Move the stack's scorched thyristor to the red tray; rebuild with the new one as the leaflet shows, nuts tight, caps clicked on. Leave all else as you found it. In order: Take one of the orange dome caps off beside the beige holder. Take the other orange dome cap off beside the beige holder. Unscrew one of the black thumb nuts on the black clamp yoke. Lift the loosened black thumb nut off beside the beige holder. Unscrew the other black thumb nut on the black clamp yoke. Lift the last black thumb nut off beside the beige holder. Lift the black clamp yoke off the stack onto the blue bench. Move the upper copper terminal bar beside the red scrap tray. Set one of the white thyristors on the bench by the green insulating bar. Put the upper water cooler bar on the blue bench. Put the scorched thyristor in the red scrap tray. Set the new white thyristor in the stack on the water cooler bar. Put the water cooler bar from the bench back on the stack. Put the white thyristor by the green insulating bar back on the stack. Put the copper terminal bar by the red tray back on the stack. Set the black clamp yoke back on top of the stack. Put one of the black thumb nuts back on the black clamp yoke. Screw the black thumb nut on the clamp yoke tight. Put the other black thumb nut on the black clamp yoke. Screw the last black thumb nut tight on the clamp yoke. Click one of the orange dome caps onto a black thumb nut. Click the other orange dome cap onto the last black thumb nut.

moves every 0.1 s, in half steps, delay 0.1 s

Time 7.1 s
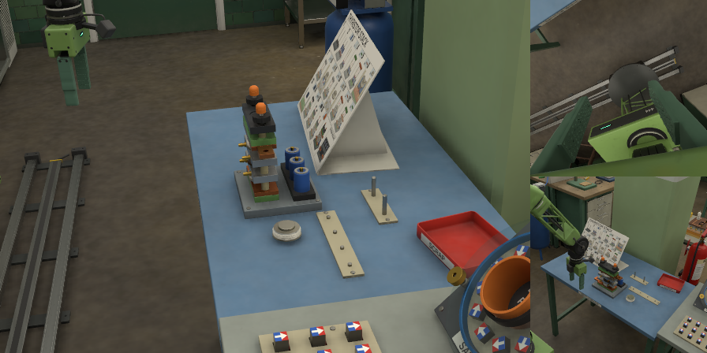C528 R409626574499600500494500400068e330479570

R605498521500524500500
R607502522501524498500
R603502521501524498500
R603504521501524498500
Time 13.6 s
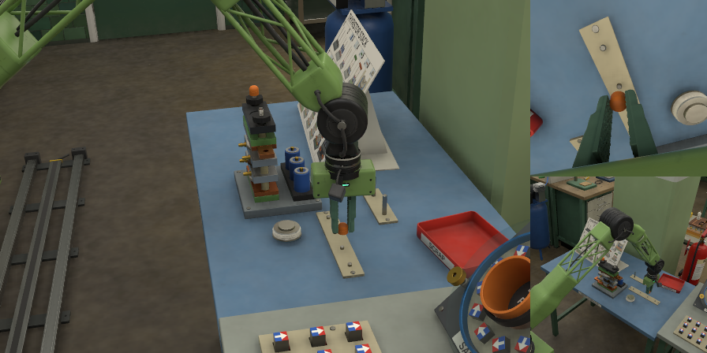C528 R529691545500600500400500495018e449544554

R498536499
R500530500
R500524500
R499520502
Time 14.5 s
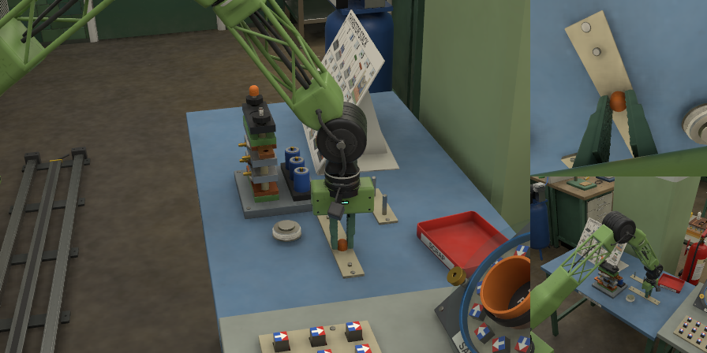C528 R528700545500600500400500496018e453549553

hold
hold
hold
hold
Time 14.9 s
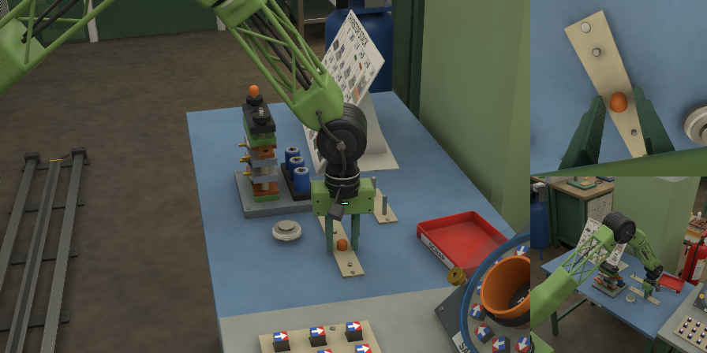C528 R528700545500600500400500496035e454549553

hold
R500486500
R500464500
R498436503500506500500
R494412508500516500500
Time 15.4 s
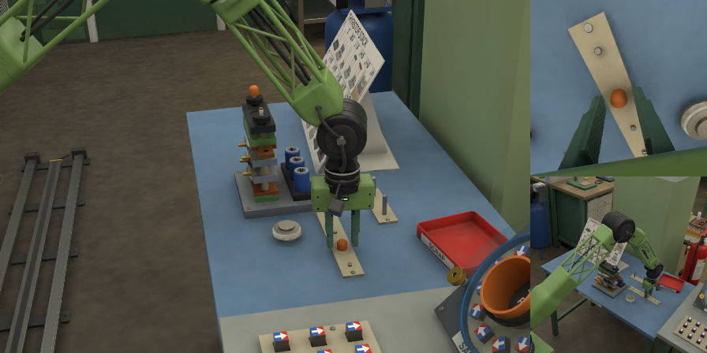C528 R528695545500600500400500497036e450544554

R489398519500522500500
R483396532500522500500
R476404544499522502500
R469410554499522502500
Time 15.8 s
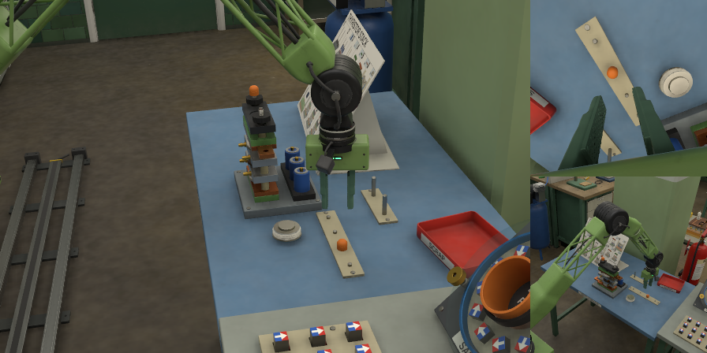C528 R525673550500600500401500512035e438531559

R463420562500522500500
R459426569500522500500
R459432576500522500500
R455442581502522501500
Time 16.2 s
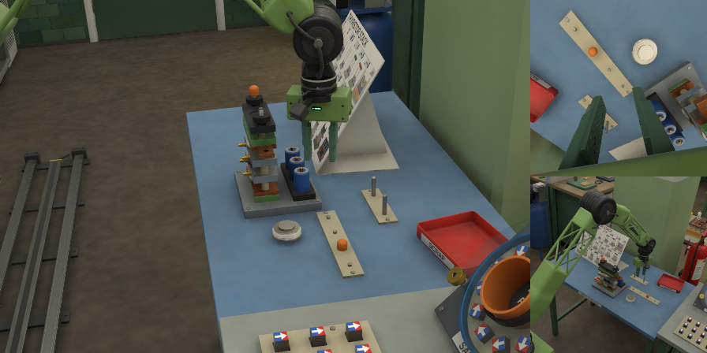C528 R517656564501600499404501529035e426518568

R451448583502522501500
R452454586502522501500
R452458589499522502500
R449464589499522502500
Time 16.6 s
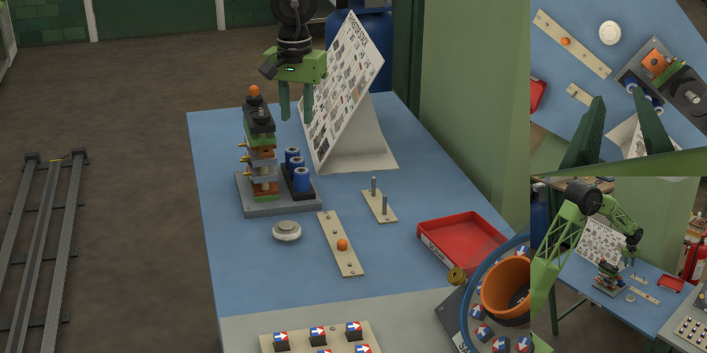C528 R508646580500600500409500543035e417512575

R447470592502522501500
R447476592502522501500
R448484591500522500500
R451494587500520500500
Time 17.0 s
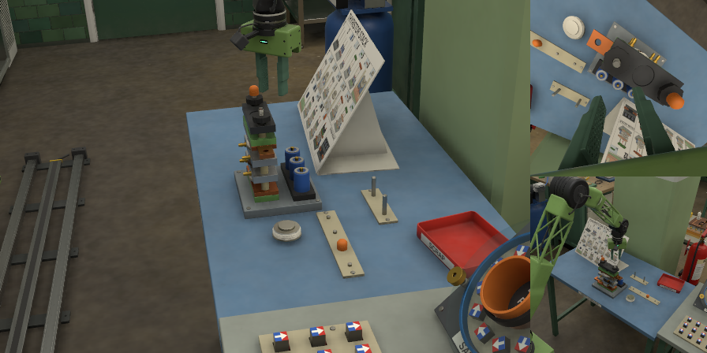C528 R497639600500600500418500557035e406505585

R462508568502516501500
R477526543502512501500
R489536519
R494540508
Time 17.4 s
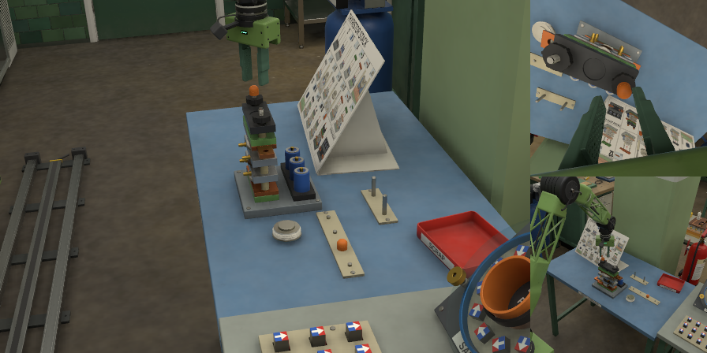C528 R488641615500600500426500567035e402504592

R499532502
R500514500
hold
hold
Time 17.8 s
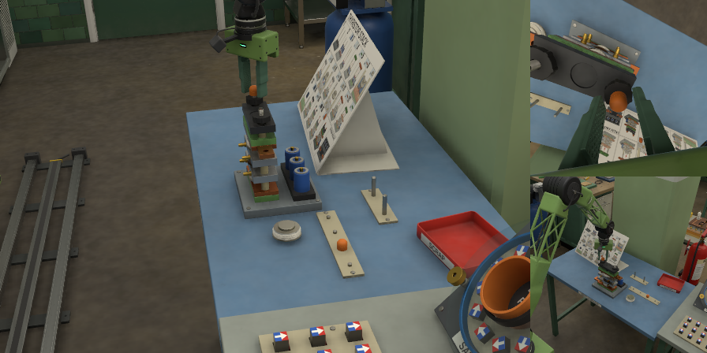C528 R488647616500600500426500568035e405506593

hold
R501500498500502500464
hold
R500500500500500500500
hold
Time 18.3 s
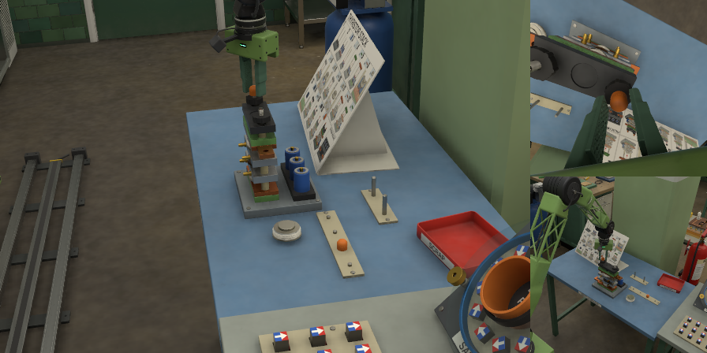C528 R488647616500600500427500568022e405506593

hold
hold
R500486500
R501466498
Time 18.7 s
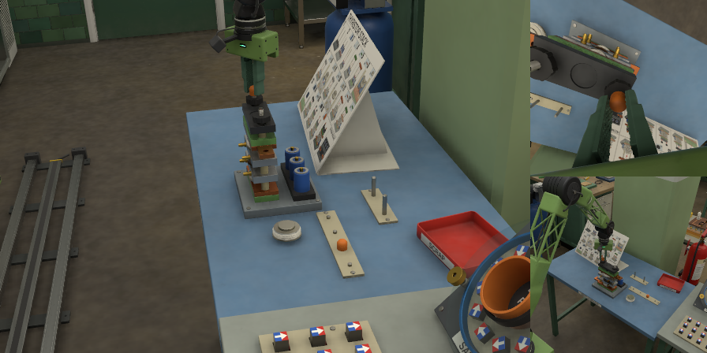C528 R488647616500600500427500568018e405506593

R502450497
R503450495
R513468485
R530492465500498500500
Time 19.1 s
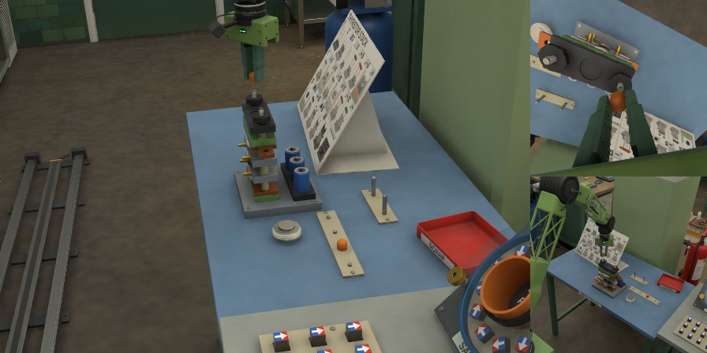C528 R488638615500600500427500568018e401503592

R544522448
R554542438500498500500
R557552433
R557560433498498499500
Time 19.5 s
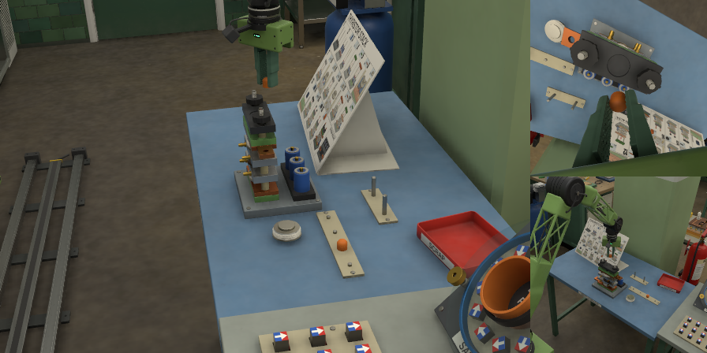C528 R498643603500600500426499567018e411509586

R555564436498496499500
R553568439
R550572440500498500500
R549574441501498498500
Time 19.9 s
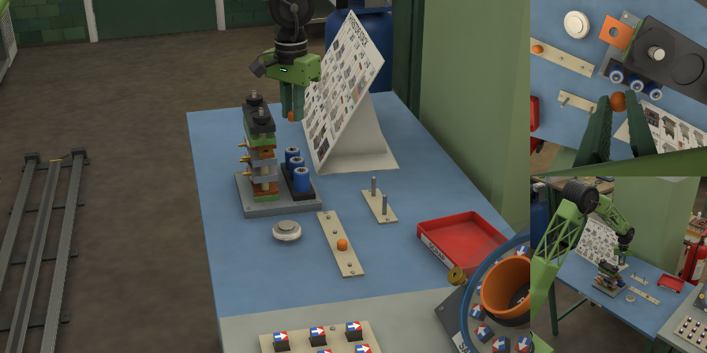C528 R509655591499600500424500565018e422516581

R545580446500496497500
R542584451
R536586459500498500500
R530590465500498500500
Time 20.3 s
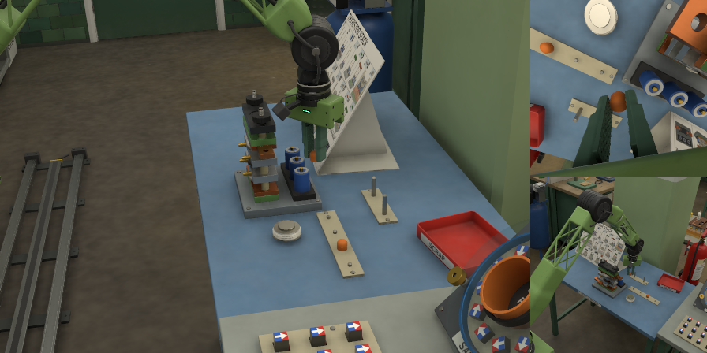C528 R519672579500600500423500564018e436528575

R520580475
R511562488498498499500
R503536495
R501516498
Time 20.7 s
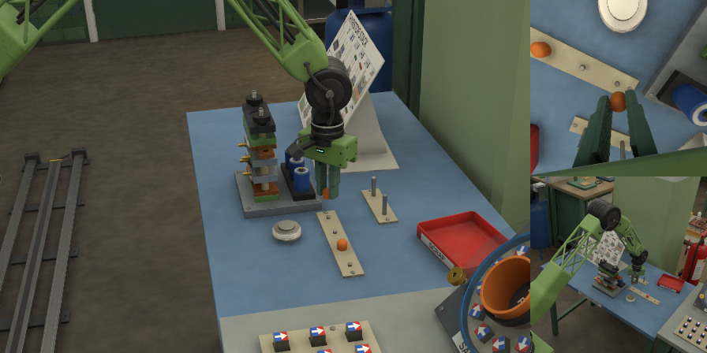C528 R523689574500600500422500563018e447539572

hold
hold
hold
R500514500
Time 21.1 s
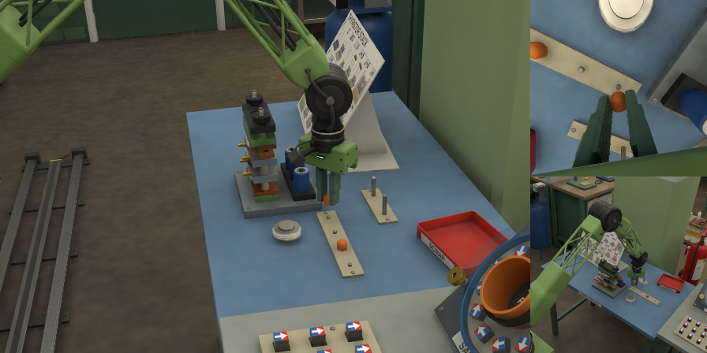C528 R524691573500600500422500563018e448541572

R502528501501500498500
R502534501
R500528500
R500524500
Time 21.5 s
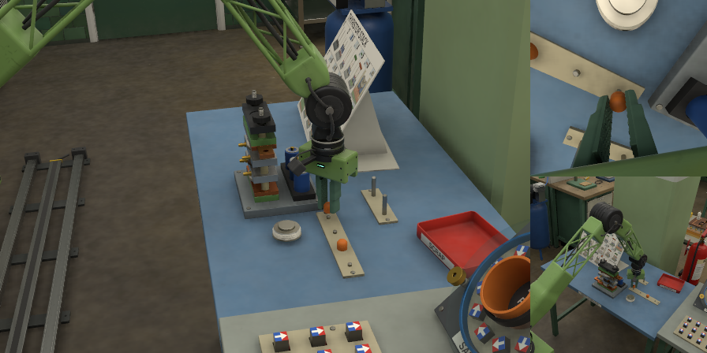C528 R524697574500600500422500563018e450543572

R500520500
R500510500
hold
hold
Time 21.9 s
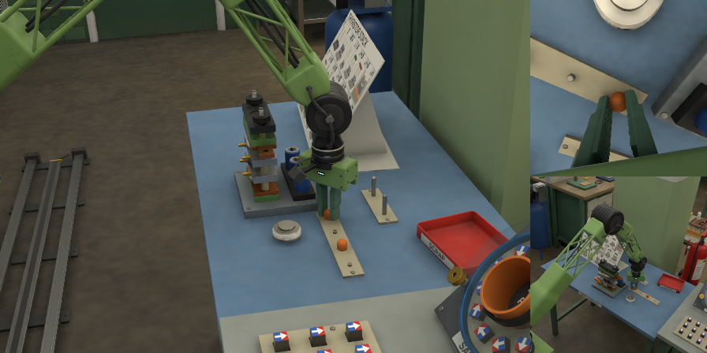C528 R524700574501600500422500563018e452546572

R499500502502500501527
hold
hold
hold
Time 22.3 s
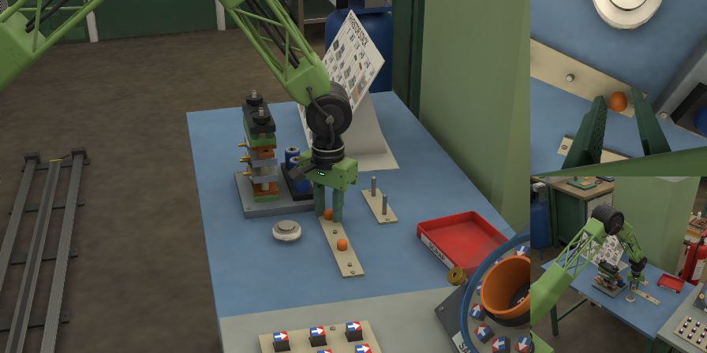C528 R524700574500600501422500563044e452546572

hold
hold
R501498498
R500478497
R498452499
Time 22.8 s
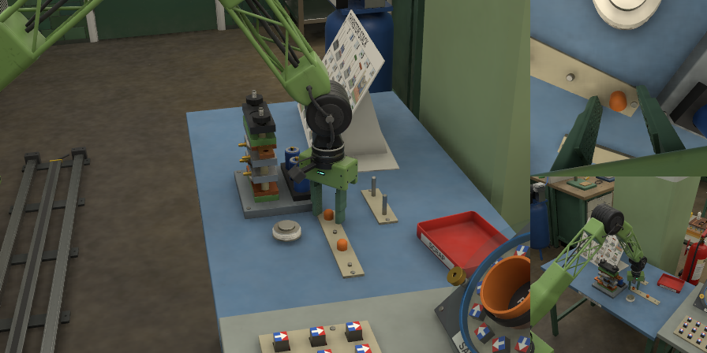C528 R524700574500600501422500563046e452546572

R499424502500508500500
R495408504500518500500
R488396506500522500500
R483394510500524500500
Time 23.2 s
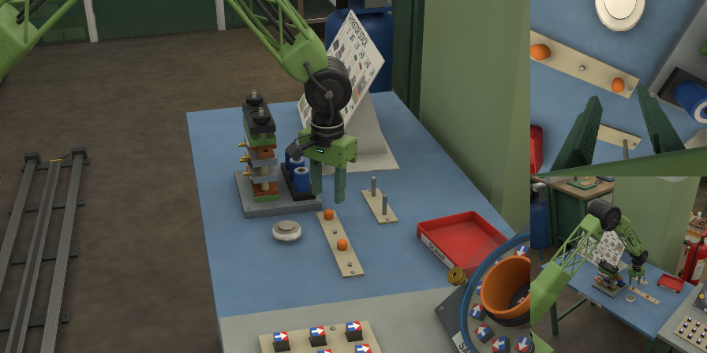C528 R523682574500600501428500569046e441533572

R478398514500524500500
R468400517499522502500
R459404523499522502500
R452412527500524500500
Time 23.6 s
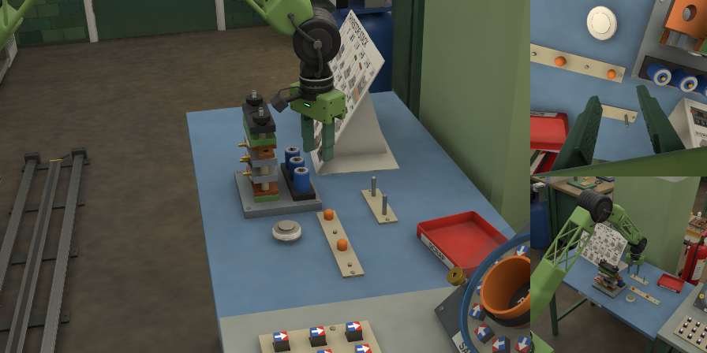C528 R518662576501600500439500579046e431523573

R442418530500524500500
R434424534502522501500
R428440540500522503500
R427456541499522502500
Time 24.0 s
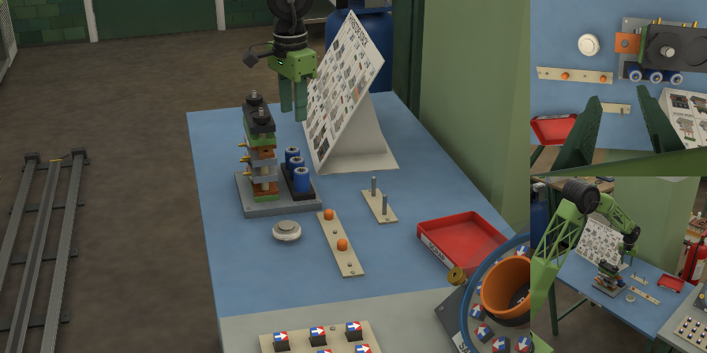C528 R506644583501600500454500589046e414510576

R439482535500518500500
R456508525502512501500
R476540513500506503500
R492560504
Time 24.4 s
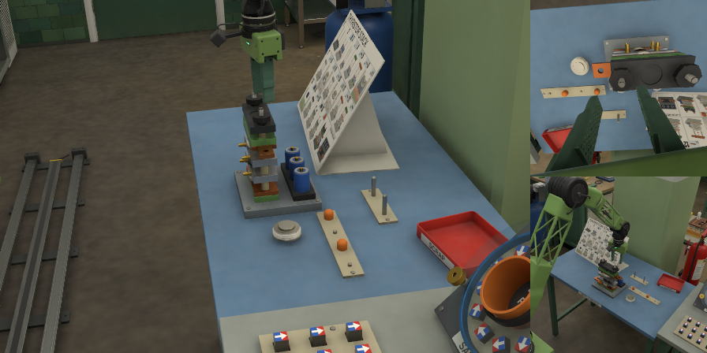C528 R493639590501600500466500594046e403503580

R500558500500500500500
R501544498
R500522500
hold
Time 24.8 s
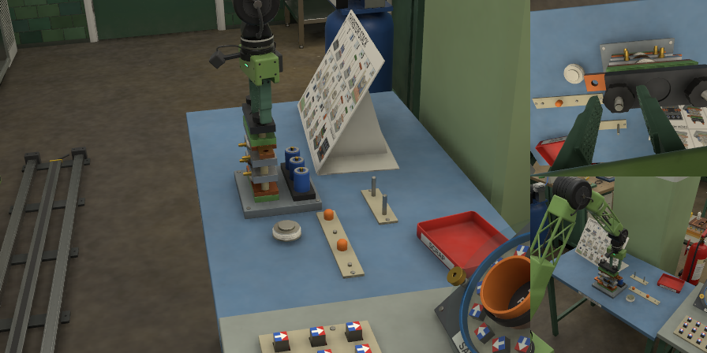C528 R492651591500600500467500594046e409507581

hold
hold
R500500500500500500460
R500500500500500500460
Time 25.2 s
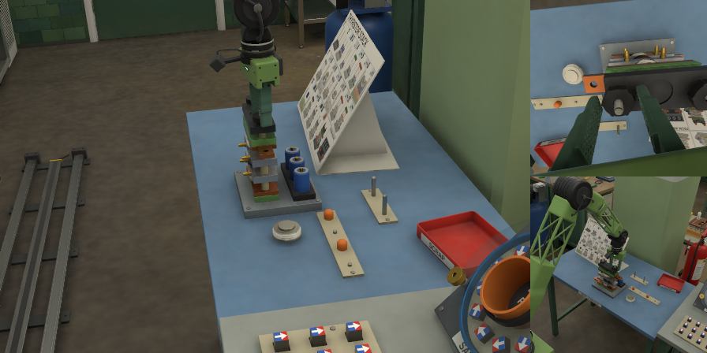C528 R492652591500600500467500594045e410507581

R500500500500500500460
R500500500500500500490
R500500500500500500490
R500500500500500500490
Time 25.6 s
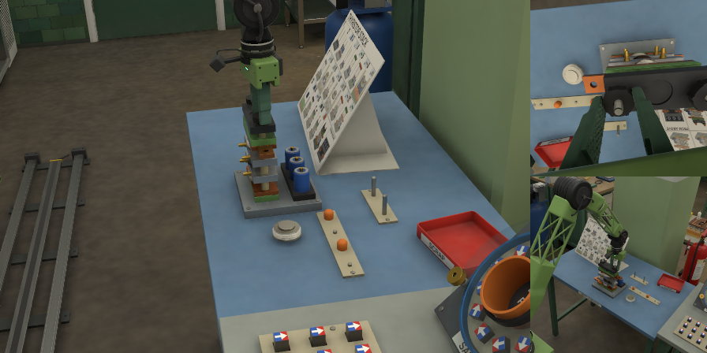C528 R492652591500600500467500594034e410507581

hold
R498500499500492500500
R498500499500480500500
R498500499500456500500
R498500499500432500500
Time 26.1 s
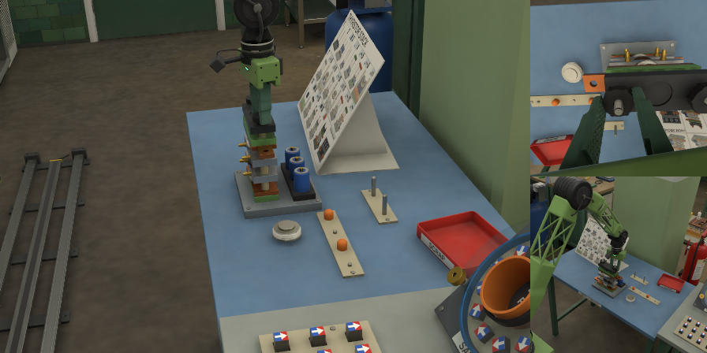C528 R492652591500600500461500592034e410507581

R498500499500420500500
R498500499500418500500
R498500499500418500500
R498500499500416500500
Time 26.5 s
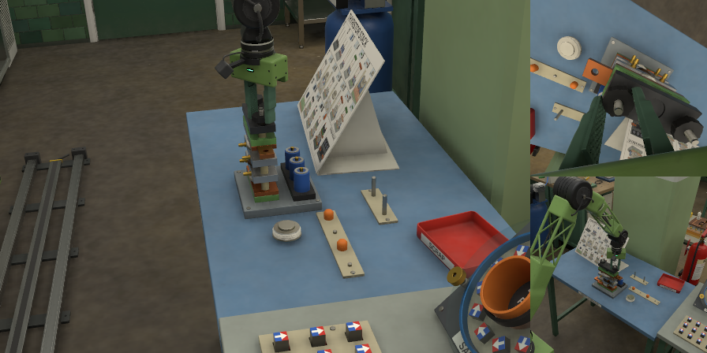C528 R492652591500600500414500552034e410507581

R498500499500416500500
R498500499500418500500
R498500499500418500500
R498500499500418500500
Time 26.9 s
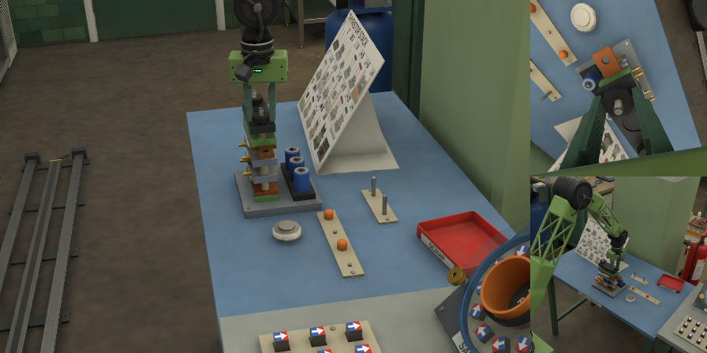C528 R491652591500600500400500500034e410507581

R498500499500418500500
R500500497500418500500
R500500497500418500500
R500500500500418500500
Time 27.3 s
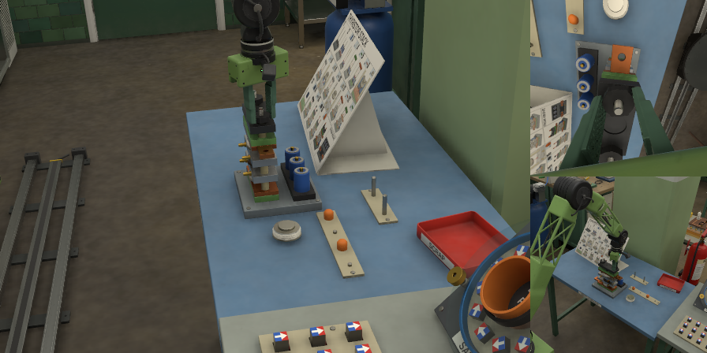C528 R491652591500600500418500443034e410507581

R500500500500418500500
R501500498500418500500
R501500498500418500500
R501500498500418500500
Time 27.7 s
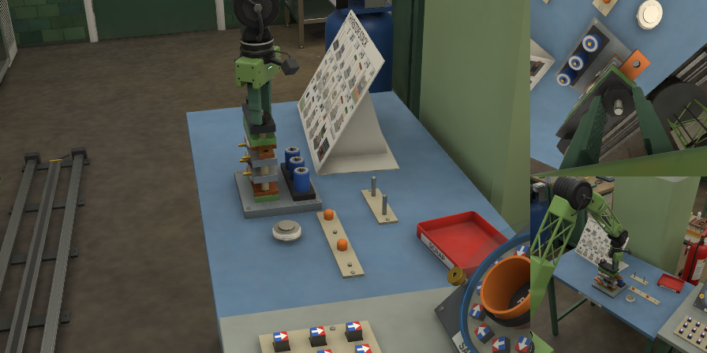C528 R491652591500600500466500406034e410507581

R500500500500418500500
R500500500500418500500
R500500500500420500500
R500500500500420500500
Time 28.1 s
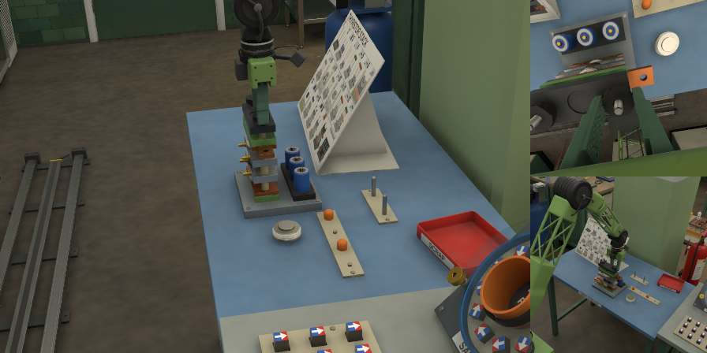C528 R491652591500600500527500404034e410507581

R500500500500418500500
R500500500500418500500
R500500500500418500500
R500500500500420500500
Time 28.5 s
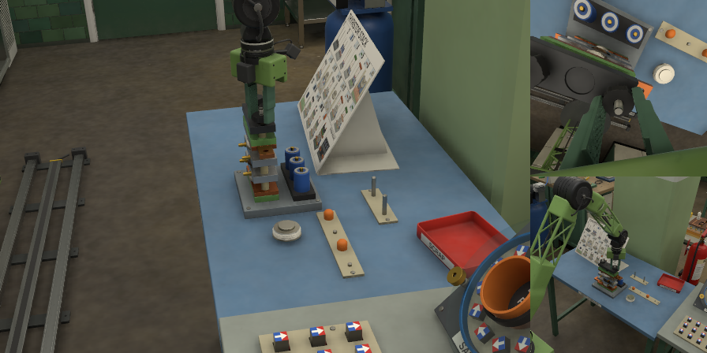C528 R491651591500600500578500437034e410507581

R500500500500420500500
R500500500500418500500
R500500500500418500500
R500500500500418500500
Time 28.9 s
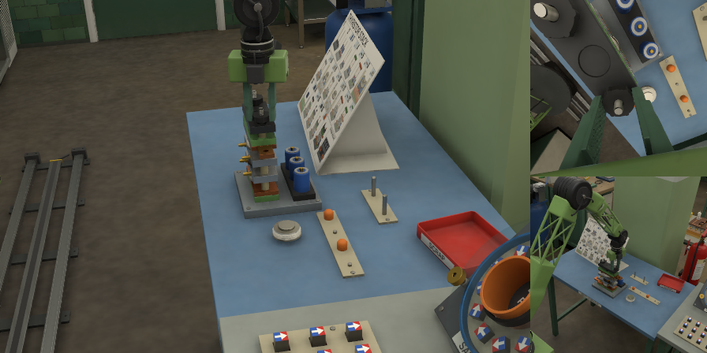C528 R491651591500600500600500493034e410507581

R500500500500420500500
R500500500500420500500
R499500502500418500500
R499500502500418500500
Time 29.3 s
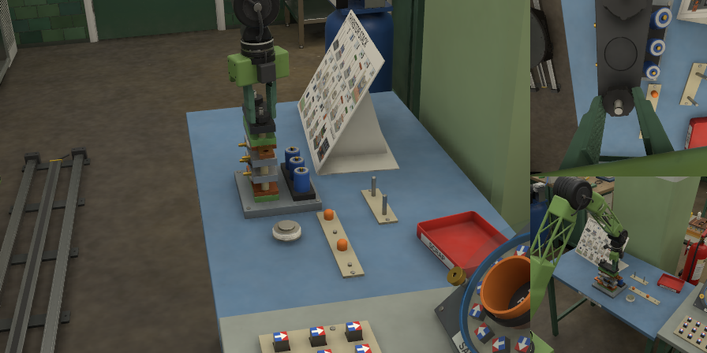C528 R492651591500600500585500552034e410507581

R500500500500420500500
R500500500500420500500
R500500500500418500500
R497500500500428500500
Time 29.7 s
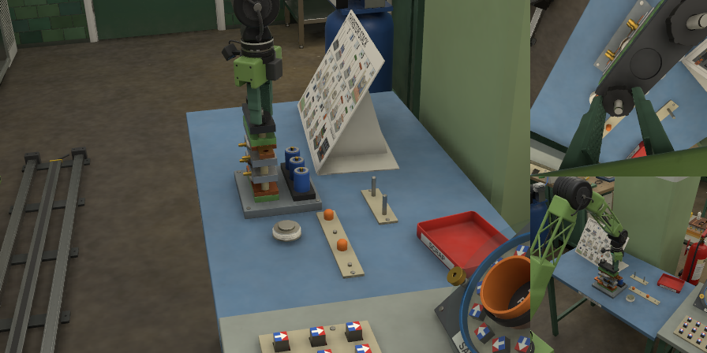C528 R492651591500600500540500592034e410507581

R498500499500460500500
R498500499500488500500
hold
hold
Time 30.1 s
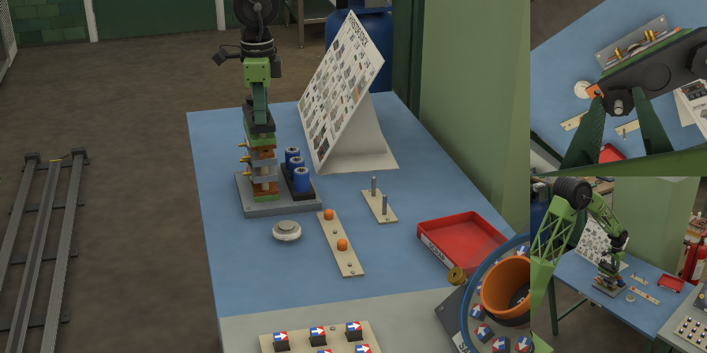C528 R492651591500600500507500600034e410507581

R498500499500508500510
R498500499500520500500
R500500500500546500500
R500500500500570500500
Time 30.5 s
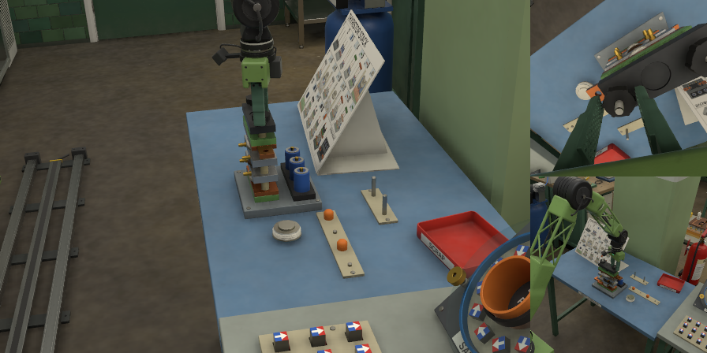C528 R491651591500600500514500599045e409507581

R500500500500580500500
R500500500500580500500
R500500500500580500500
R500500500500582500500
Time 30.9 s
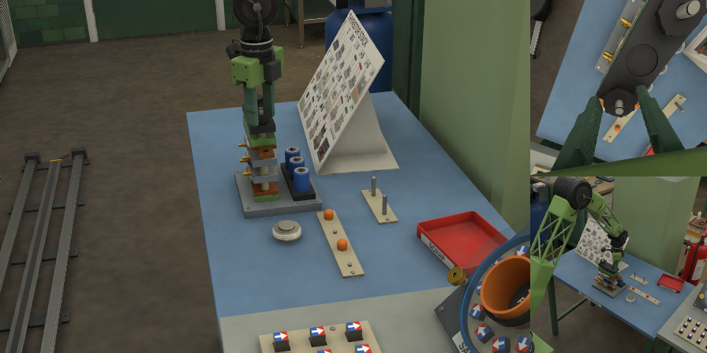C528 R491651591500600500564500576045e409507581

R500500500500582500500
R500500500500580500500
R500500500500580500500
R500500500500580500500
